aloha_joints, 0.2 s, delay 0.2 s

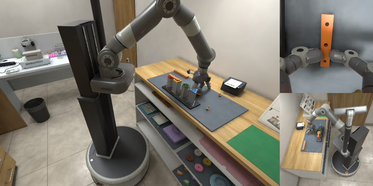R joints -11 44 11 97 -25 46 -37, 603 190 18, 0 0 -100, 60 80 0, 10, tips 0 -19 158, 30 121 160, 0 15 160, -30 121 160. Torso joints 775. Base. Camera 406 -703 605, -20 79 -58, 97 23 -2
[-0.187, 0.770, 0.199, 1.696, -0.429, 0.808, -0.637, 0.07, 0.000, -0.019, 0.158, 0.030, 0.121, 0.160, 0.000, 0.015, 0.160, -0.030, 0.121, 0.160, 0.775, 0.000, 0.000, 0.000]

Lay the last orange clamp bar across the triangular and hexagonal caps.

[-0.175, 0.703, 0.211, 1.705, -0.431, 0.875, -0.670, 0.00, 0.000, -0.010, 0.153, 0.030, 0.107, 0.170, 0.000, 0.000, 0.152, -0.030, 0.108, 0.170, 0.775, 0.000, 0.000, 0.000]
